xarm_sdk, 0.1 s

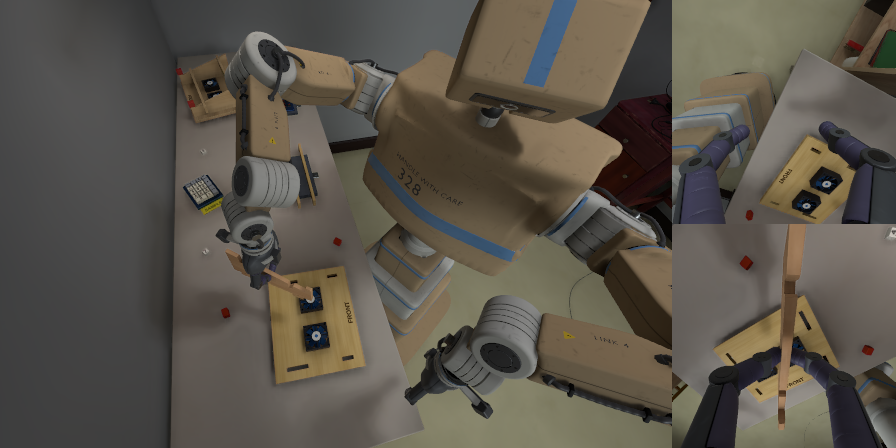R 448 -161 201, 0 0 -100, -93 -38 0, 3, tips 0 -9 145, 0 10 146. L 361 214 161, 0 0 -100, 100 -7 0, 74, tips 0 46 146, 0 -45 147. Base. Camera 551 108 841, -40 -34 -85, -69 72 4
right.set_servo_cartesian([447.7, -160.8, 200.9, -180.0, 0.0, -67.8])
right.set_gripper_position(17)
right.move_thumb(0.0, -8.7, 144.8)
right.move_index(0.0, 10.4, 145.7)
left.set_servo_cartesian([360.6, 213.9, 160.7, -179.9, 0.2, 86.1])
left.set_gripper_position(500)
left.move_thumb(0.0, 45.6, 145.8)
left.move_index(0.0, -45.2, 146.8)
base.move(0.0, 0.0, 0.0)

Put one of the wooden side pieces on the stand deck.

right.set_servo_cartesian([447.3, -160.4, 201.6, -179.9, -0.1, -67.8])
right.set_gripper_position(0)
right.move_thumb(0.0, 10.4, 133.9)
right.move_index(0.0, -19.1, 128.4)
left.set_servo_cartesian([360.1, 214.2, 160.9, -179.9, 0.3, 86.1])
left.set_gripper_position(503)
left.move_thumb(0.0, 46.4, 145.6)
left.move_index(0.0, -46.2, 146.7)
base.move(4.6, 15.2, 5.7)
